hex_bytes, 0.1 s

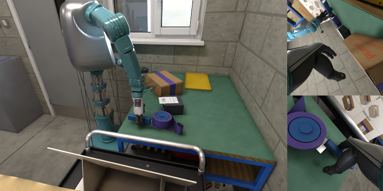R -29 557 731, 6 93 37, -13 38 -92, 65, tips 22 6 125, 21 89 125, 6 83 122. L 10 422 1155, 99 11 6, -7 7 100, 70, tips 15 -5 124, 21 -89 125, 4 -89 125. Base. Camera 1409, -1 49 87, 100 3 0

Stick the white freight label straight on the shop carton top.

8008008008008008004AB8008008008057EE7FF8088297ED800800800800800800467800800800800800800800800800800800800
